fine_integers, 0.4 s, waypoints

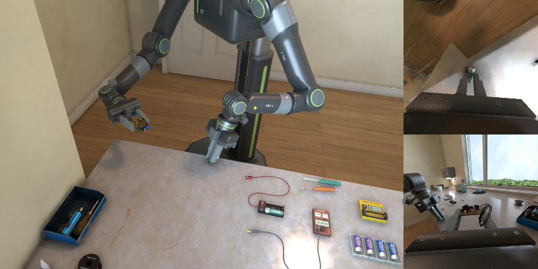R 548 216 130, -12 99 0, 99 12 0, 45. L 357 370 18, 38 2 -93, -5 100 0, 13. Camera 820 1009 754, -43 -65 -63, -85 53 3
54792,21648,12980,-11204,-12678,-11167,4540,35721,36953,1827,-637,27560,111,1308

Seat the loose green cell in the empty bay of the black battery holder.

54795,21629,12978,-11203,-12677,-11169,3557,35359,37983,4901,37,27618,480,7
